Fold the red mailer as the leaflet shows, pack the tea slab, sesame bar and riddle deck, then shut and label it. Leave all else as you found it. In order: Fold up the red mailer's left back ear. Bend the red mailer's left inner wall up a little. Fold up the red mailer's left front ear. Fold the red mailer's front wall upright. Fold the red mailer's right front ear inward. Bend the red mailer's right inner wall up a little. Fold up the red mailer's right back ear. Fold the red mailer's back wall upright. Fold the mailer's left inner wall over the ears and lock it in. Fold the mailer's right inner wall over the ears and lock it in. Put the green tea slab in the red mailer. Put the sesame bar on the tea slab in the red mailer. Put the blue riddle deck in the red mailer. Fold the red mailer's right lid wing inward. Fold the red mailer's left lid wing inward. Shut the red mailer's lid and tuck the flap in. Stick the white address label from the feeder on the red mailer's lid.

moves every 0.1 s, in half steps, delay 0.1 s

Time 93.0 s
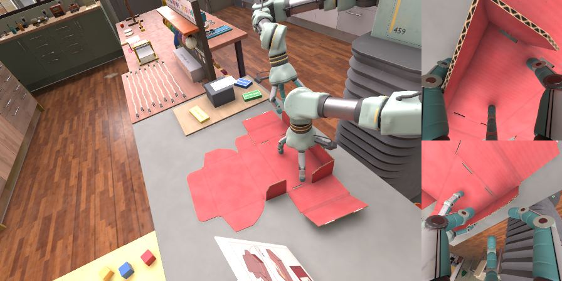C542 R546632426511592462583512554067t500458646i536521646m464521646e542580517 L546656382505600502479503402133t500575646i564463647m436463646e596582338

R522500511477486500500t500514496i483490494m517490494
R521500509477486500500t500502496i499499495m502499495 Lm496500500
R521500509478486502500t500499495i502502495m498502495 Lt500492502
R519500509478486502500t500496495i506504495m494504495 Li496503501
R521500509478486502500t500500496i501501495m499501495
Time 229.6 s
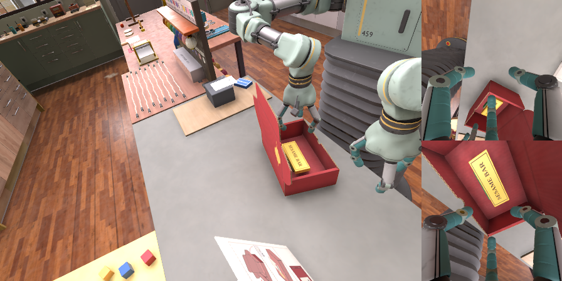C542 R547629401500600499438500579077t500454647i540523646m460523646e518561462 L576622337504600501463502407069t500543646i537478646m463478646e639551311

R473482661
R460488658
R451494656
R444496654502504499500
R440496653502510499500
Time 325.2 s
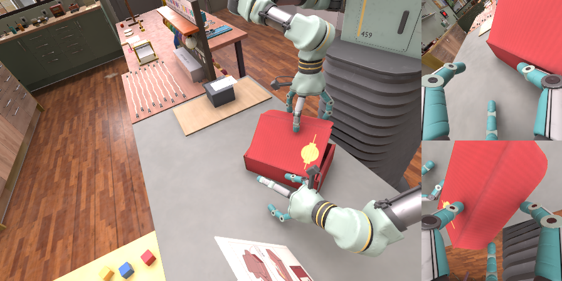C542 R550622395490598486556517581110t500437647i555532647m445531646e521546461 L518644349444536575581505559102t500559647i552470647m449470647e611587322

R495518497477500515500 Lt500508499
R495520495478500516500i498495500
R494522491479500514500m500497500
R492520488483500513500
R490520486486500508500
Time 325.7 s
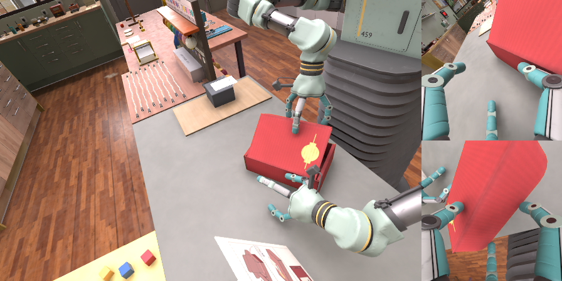C542 R549625393482595474554532578110t500437647i554531647m445531647e520548463 L518644349444536575581505559103t500560646i552470647m449470647e611587322

R489520484
R489518484i499497500
R487516483500500500500i499498500m500499500 Lt500506500
R487514481504500499500 Lt500505500
R487512483505500496500i499499501
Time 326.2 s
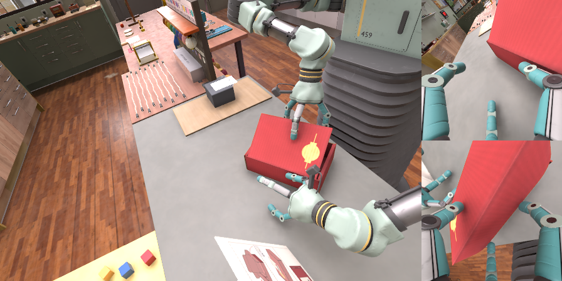C542 R547630390479593468553538576109t500437647i554530646m445530647e519552462 L518644349444536575581505559104t500562646i552470647m449470647e611587322

R492508488m501500500 Lt500504500
Ri499499501
Lt500503500
Ri498499500
Lt500502500
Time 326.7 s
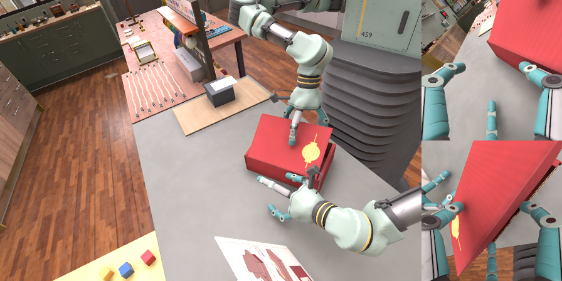C542 R545632387481594471553535577110t500437647i555531647m446532647e519554460 L519644349444536575581505558104t500562647i552470647m449470647e611587322

Rt500502500m502498500
R501498502502498499500t500504500i495497500m505497500 Lt500502499
R501500502503498497500t500513500i484491500m516490500
R500500500505498496500t500523499i471483497m530482497 Lt500501499
R500500500505500496500t500526498i468481495m532481495
R501502502505500496500t500517499i483488498m518487497 Lt500501500
R501504504507500496500t500519498i489490497m512489497
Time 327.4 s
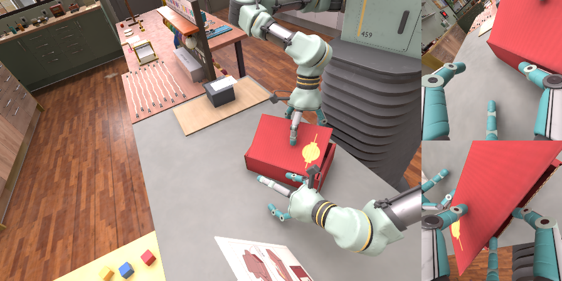C542 R545632387482595473553533578080t500445647i536526647m465526647e520553459 L519644349444536575581505558104t500561646i552470647m449470647e611587322

R504506505t500517499i494493498m507492498
R504506507t500512499i500496499m500496499
R507510511t500506500i509498500m491498500
R508512512501500498500t500507500i509497500 Lt500501500
R508516514500500500500t500509500i509496500m490497500
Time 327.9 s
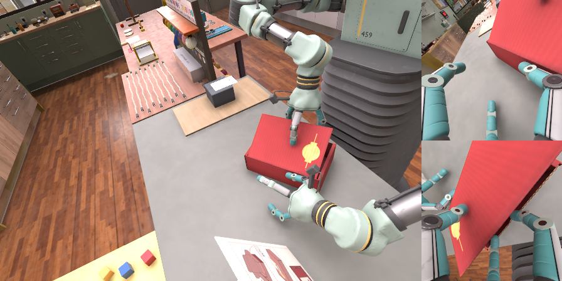C542 R545632387483595474553531579079t500445646i534527646m467527646e520553459 L518644349444536575581505558104t500561646i552470647m449470647e611587322

R508512514495500504500t500503501i505497500
R508510512495500504500t500506500i494493499m506493499 Lt500500501
Rt500507500i491492499m510492499
R504502505i491493499 Lt500499500
Ri493494499m507495499
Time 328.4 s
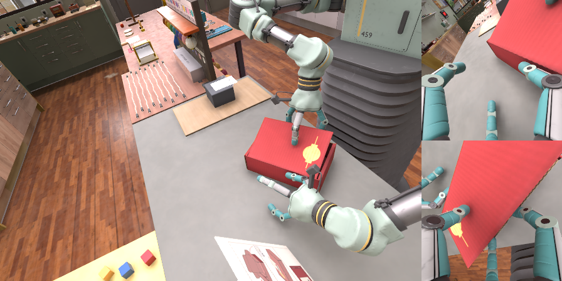C542 R547635389482594472553533578078t500448647i538524646m462523646e519555460 L519644349444536575581505559104t500561647i552470647m449470647e611587322

Rt500507499i494495499m506495499
Rt500508499
R501498502504500499500i495495499m505495499
R501496504512500492500e504490493
R502494508525498485500t500505500i498497500m502497500
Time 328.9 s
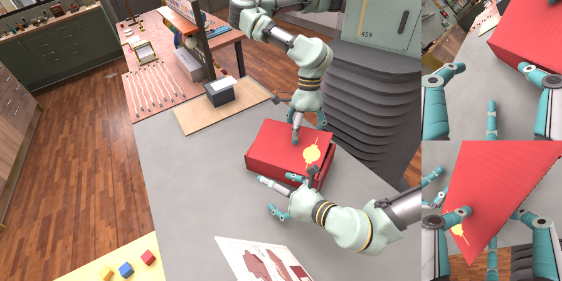C542 R547635390482594472553533578068t500451646i533521646m467521646e519556460 L518644349444536575581505559103t500560647i552470647m449470647e611587322

R505498511533498477500t500504500i501498500m500498500
R508504512536500474500t500503500m498499500
R510512514527500478500i507501500m494501500
R510520514519500487500i507502501m493503501
R510524514t500502500
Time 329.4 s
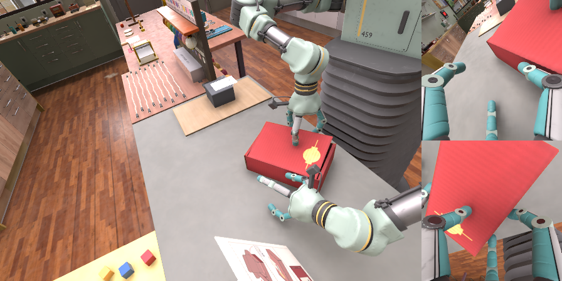C542 R548635391495599491555511583068t500452646i534520646m467520646e521554456 L519644349444536575581505559103t500560647i552470647m449470647e611587322

R507524511t500500501i505503501m494503501
Rm496502500
R504508505
hold
Rt500501500
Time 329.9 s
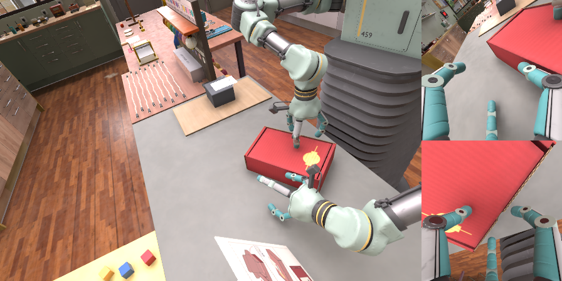C542 R549639393497600495555506583080t500451647i541524647m459524647e521557455 L519644349444536575581505559103t500560647i552470647m449470647e611587322

hold
Rt500502500i499499500m501499500 L502496501t500498500i499501500m501501500
R501480502t500505499i494496499m506496499 L515474486t500495500i494503500m505503500
R499448504t500515497i482489496m518490496 L533444462t500499500i499500500m501500500e525458479
R491422511495496497500t500525494i470483490m530483490 L556414447t500496500i497502500m503502500
R482410524485492498500t500533489i462478481m538478482 L575396449498500501500t500491500i488507499m512507499
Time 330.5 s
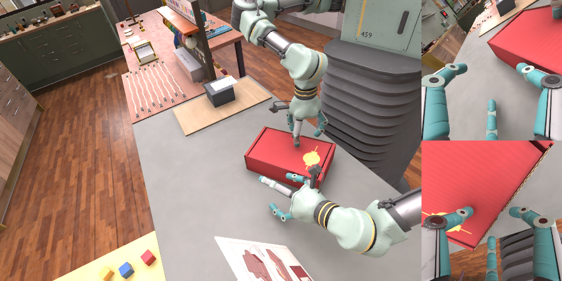C542 R549637393497600495555506583067t500457646i535520646m465520646e521555455 L520641347444536575581505559097t500557647i549472647m451472647e613585321

R464428543472484497500t500494502i509506503m491505503 L587396462488504508500t500501500i499500500m501500500
R446452560460478498500t500489505i516510508m484509508 L588402474471512516500t500499500i497502500m503502500
R433474572452474499500t500483506i523514510m477513510 L581420486452520528500t500499500i499500500
R426486578446472500500t500497502i508504503m493504503 L569440496437528536500t500495500i496502500m503502500
R426490580445472503500m498501501 L559460503428534540500t500496500i496503500m504502500
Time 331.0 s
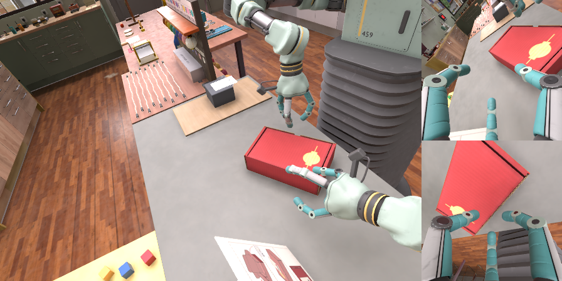C542 R541624400500597476546521586050t500465646i527516646m472516646e515551478 L536622338444541572582517554087t500554647i544474647m456475647e631567311

R428494578443472505500t500492501i500499500m501500500 L550472507424540541500t500495500i496503500m504502500
R429494575442474507500t500478500i497499500m502499500 L546480510424544539500t500495500i496503500m504502500
R429494575442474509500t500488500i496498500m504498500e540566678 L542484511425548537500t500495500i496502500m504503500e533462499
R427494576443476511500t500503499i496498500 L541488512426550534500t500495500i496502500m504503500
R427494576443478513500t500511499i496498500m504498500 L539488512428552532500t500495500i496502500m504503500e525470501
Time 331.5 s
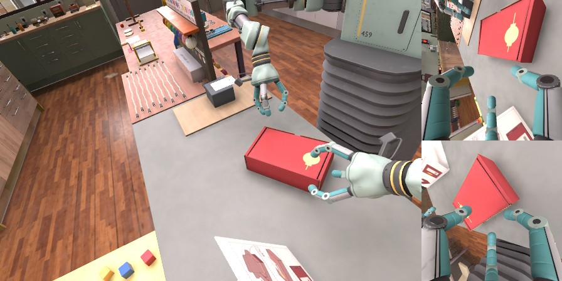C542 R526623414506581441529555578062t500449647i528516646m472516646e516565518 L546617339448560560581558511074t500546647i538478647m461478647e643556310

R429496573444482515500t500512499i496498500m504498500 L537488513429554530500t500495500i496502500m505502500e519470503
R431496568446484517500t500512500i497498500m503498500 L537488513434552524500t500495500m504502500e515478502
R434496563448486516500t500512500i496497500m504497500e556576578 L534490511437552521500t500495500i496503500m505502500e513482503
R436494561449486518500t500512500e552584561 L534490510441552518500t500495500i496502500m504502500e511478503
R436496563449488518500t500503499i495497498m505497498e550590547 L534492510440556516500t500490497i487507496m513507496e507484502
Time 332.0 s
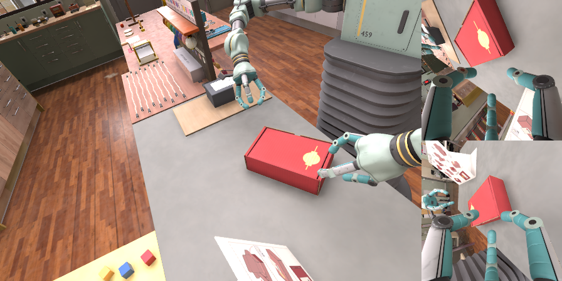C542 R512621427509555417514582555041t500468647i523513646m477513646e527576543 L554616341454576545562564454060t500539647i533481647m467481647e649550310

R435494565448488520500t500513495i480489491m520489491e544582534 L536490509440558514500t500497500i497501500m503502500
R437494565447490519500t500504500i498499500m503499500 L536490511439562512500t500493499i492505498m509505498
R452494550457494516500t500502501 L536490511438566509500t500501502i501500502m499500502e494472508
Rt500499503 L539490512438570507500t500497499i496503499m504503499e493480506
Rt500506498i492496497m507496497 L539490512438572502500t500486495i483510493m517510493e488478508
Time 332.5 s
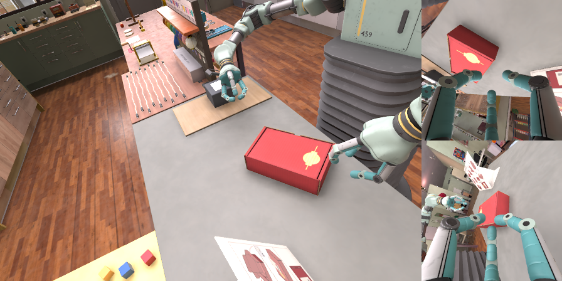C542 R499620439511525404500597525021t500478645i515508645m486509645e536592550 L560615342460588528528540413041t500530646i524486645m477486645e651545311

Rt500518491i477487486m522487486 L541490512440574500500t500496501i497502501m503502501
Rt500503499i498499499m502498499 L541492512441576495500t500499502i500500502e478468512
Rt500494504i510505505m490505505 L541492512442576493500t500501503i503498504m496498504e475466515
L539492512445576488500t500496500e470462519
L539490512446576486500t500494498i493504498m508504497e466464520
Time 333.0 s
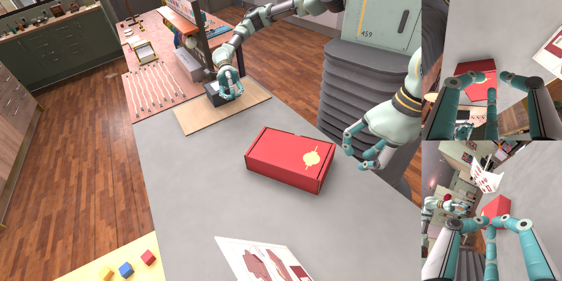C542 R497620441511520403498598520011t500484644i511506643m489505643e537594550 L568614344470595506478500402031t500525647i520489646m481489646e649540313

Rt500499500i503502501 L539490512447578481500t500498500i498501500m502501500e462462521
L539492512451576478500t500495498i493504497m508504497e460464521
L529494509464556483500t500483492i480512487m520512487e467474517
L518496505478532489500t500499500i500500501m500500501
Lt500493497i491505495m509505495
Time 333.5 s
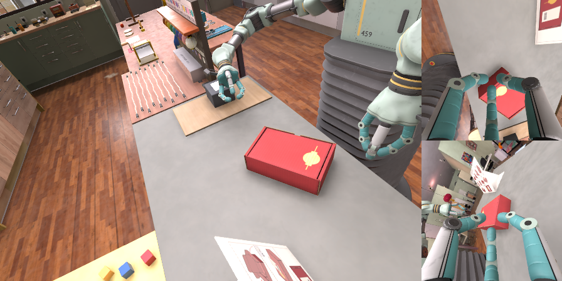C542 R497620441511520403498598520026t500479646i518510647m482510647e537593550 L576612346480597485431475432008t500515643i510494643m491495643e642532317

Lt500507505i509494506m491494506
hold
hold
hold
hold
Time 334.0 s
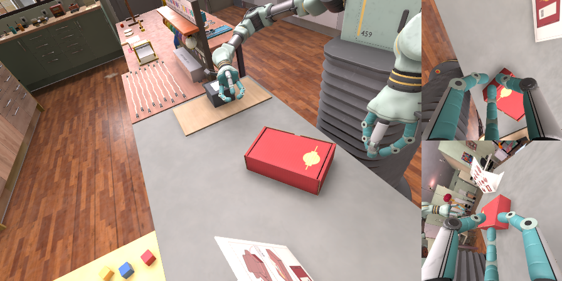C542 R497620441511520403498598520026t500479646i518510647m482510647e537594550 L576612346481597483427474436017t500517646i514492646m486492646e641532317

R504496499 L503500497m499499500
L503500495
hold
hold
hold
hold
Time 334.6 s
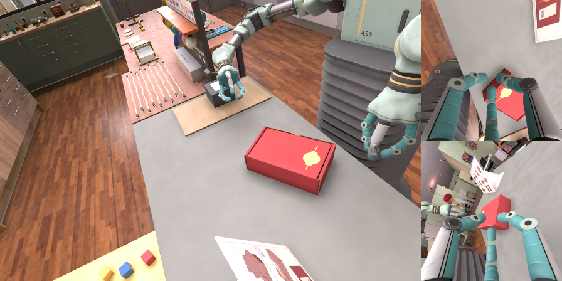C542 R498620440511520403498598520026t500479646i518510647m482510647e537593550 L576613345481597483427474436019t500518647i516492647m484491646e642532317

B500500498
B500500489
B500500475
B500499459
B501499446
B501499434
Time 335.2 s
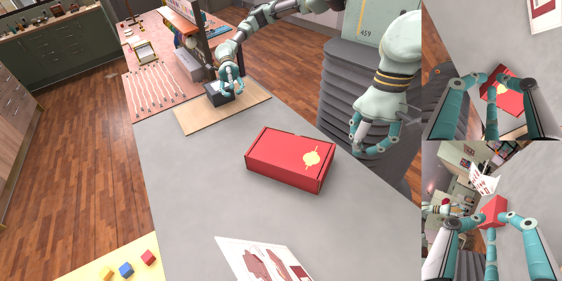C542 R497620449505520402499598520026t500479646i518510647m482510647e543593556 L570613349480597484424474441019t500518647i516492647m484491646e634532317

B501499426
B500498421
R504496499 B500498421
B500499423
B500499429
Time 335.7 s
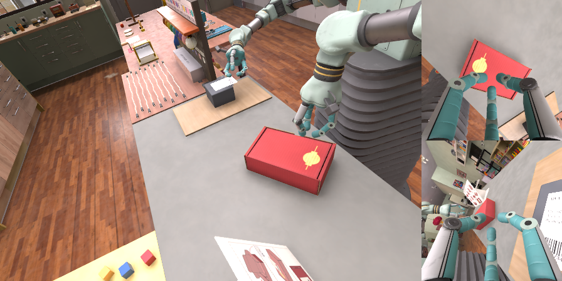C542 R502620489478520405505598519026t500479646i518510647m482510647e572593578 L544613373476597490410474464020t500518647i516492647m484491646e600532323

B500499437
B501499449
B501500463
B500500478
hold
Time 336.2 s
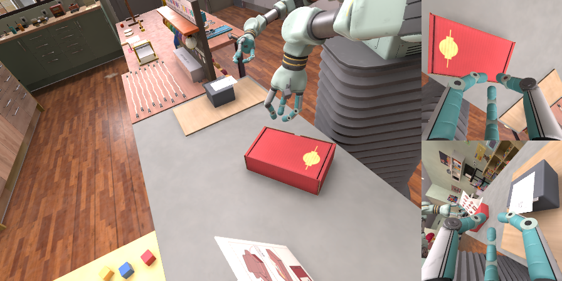C542 R511620514461520410508598518026t500479646i518510647m482510647e598593589 L531612392475597494405474481020t500518647i516492647m484491646e574532334

hold
hold
hold
hold
R489546499
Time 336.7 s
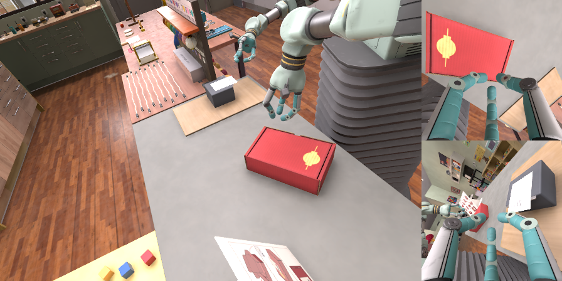C542 R511620514460520411509598518026t500479646i518510647m482510647e600593590 L531612393475597495405474482020t500518647i516492647m484491646e573532335

R478590496
R462618490502500499500
R457610485
R465574487
R481538491
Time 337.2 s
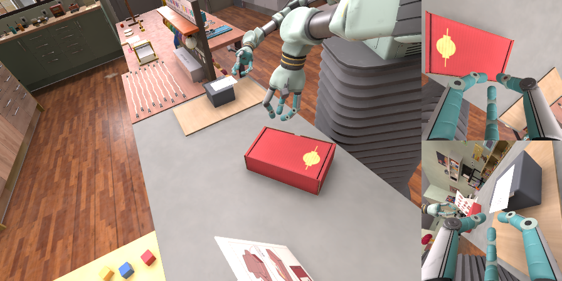C542 R505637513460520410509598519026t500479646i518510647m482510647e595603584 L531613393475597495405474482020t500518647i516492647m484491646e573532335

hold
hold
hold
hold
R488496495
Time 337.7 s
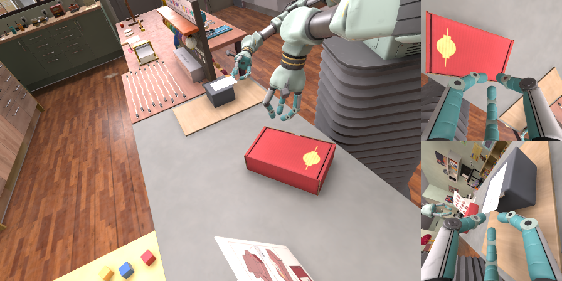C542 R503640513460521411509598519026t500479646i518510647m482510647e592606581 L531612393475597495405474482020t500518647i516492647m484491646e573532335

R475496490501502502500
R463494485
R462494483
R472496487
R485496492
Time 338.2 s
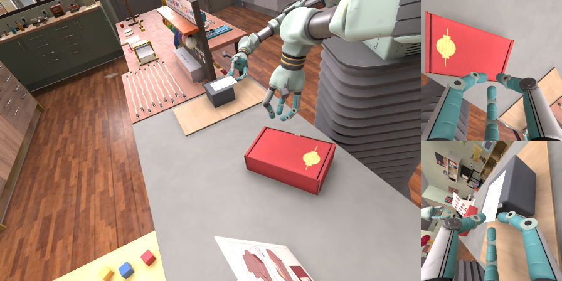C542 R498640511459521411508598519026t500479646i518510647m482510647e589608579 L531613393475597495405474482020t500518647i516492647m484491646e573532335

hold
Ri499500500m501500500
Rt500503499i495497498m505498498
Rt500502500i498499500m502499500
R502496499t500503499i495498498m505498498
Rt500502501i499499501m501499501
